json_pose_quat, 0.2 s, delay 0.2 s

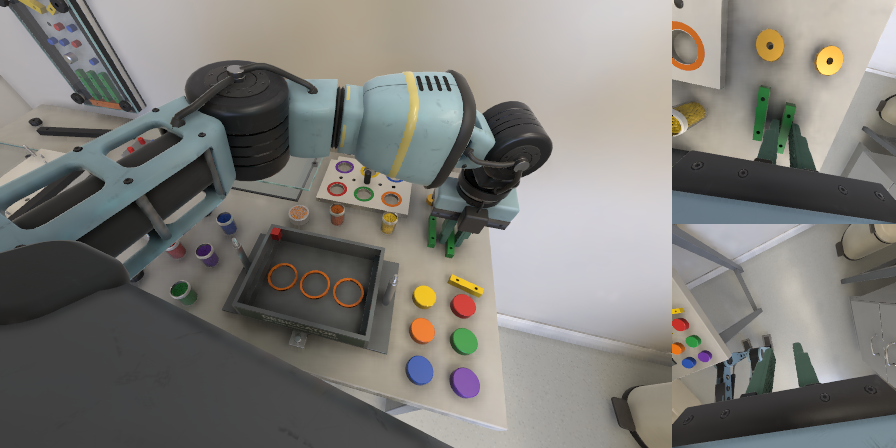R 373 -367 182, 0 0 -100, 0 -100 0, 26. L 548 -49 15, 0 0 -100, 16 -99 0, 15. Base. Camera 209 30 430, 55 24 -80, 40 -91 0
{"right": {"position": [0.373, -0.367, 0.182], "rotation": [0.000, 1.000, 0.000, 0.002], "gripper": 0.026}, "left": {"position": [0.548, -0.049, 0.015], "rotation": [0.001, 0.997, 0.079, 0.000], "gripper": 0.015}, "base": [0.000, 0.000, 0.000]}

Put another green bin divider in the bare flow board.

{"left": {"position": [0.548, -0.049, 0.026], "rotation": [0.001, 0.997, 0.080, 0.000], "gripper": 0.007}}
